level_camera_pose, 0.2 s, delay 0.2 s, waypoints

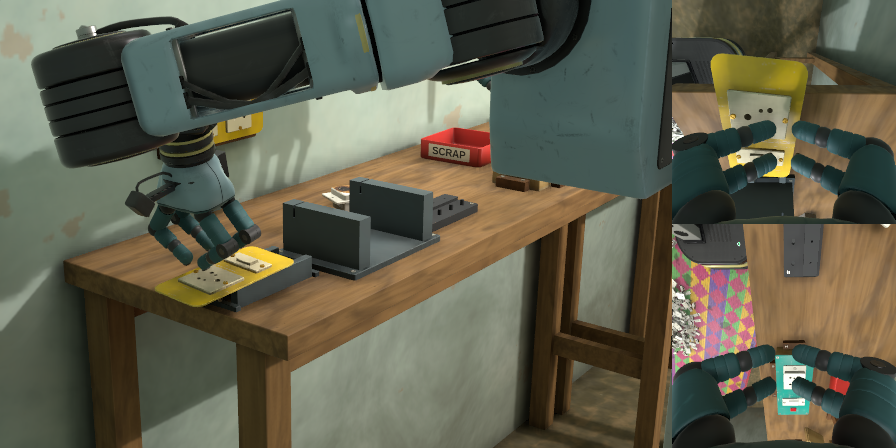R 265 291 1483, 0 100 0, -79 0 62, 14, tips 19 -15 109, 19 15 109, -19 15 109, -19 -15 110. L -143 400 1090, 11 98 14, -79 0 61, 13, tips 19 14 109, 19 -15 109, -19 -14 109, -19 15 109. Base. Camera 434, 0 31 95, 100 0 0
R566573621500600500421500562014t500500500i500500500m500500500r500500500 L464600522511598514421500561013t500500500i500500500m500500500r500500500 B500500500

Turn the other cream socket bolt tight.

R566573621500600500421500561013 L461600523505598517400504502013t500502500i500499500 B499500500
